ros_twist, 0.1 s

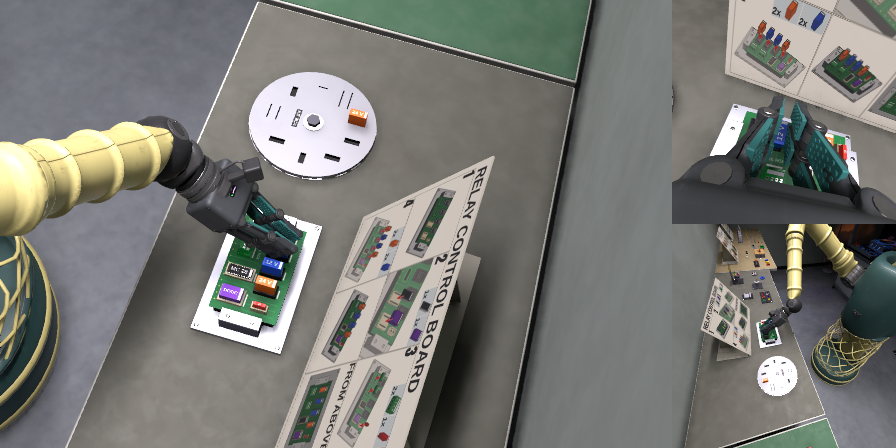R 774 -181 80, 73 -19 -65, -25 -97 0, 12. Camera 765 -838 1296, 6 49 -87, 100 2 8

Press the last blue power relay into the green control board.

twist: {linear: {x: -0.001, y: 0.000, z: -0.023}, angular: {x: 0.00, y: 0.00, z: 0.00}}
gripper: {position: 0.000}
